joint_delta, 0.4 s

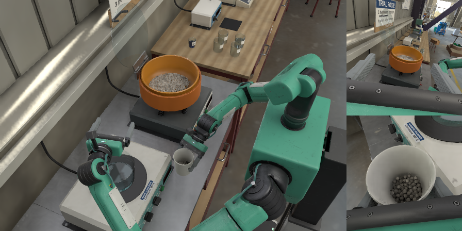R joints 35 35 -64 127 -135 52 4, 425 39 180, 24 76 -60, 95 -30 0, 83. L joints 52 46 -18 100 -59 66 -38, 610 216 558, 21 -97 -9, -98 -21 1, 110. Torso joints 783. Camera 123 825 1438, 27 -61 -74, -92 -40 -1

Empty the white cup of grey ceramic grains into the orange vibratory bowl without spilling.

R545571583568556551574496 L501500500500500500501500
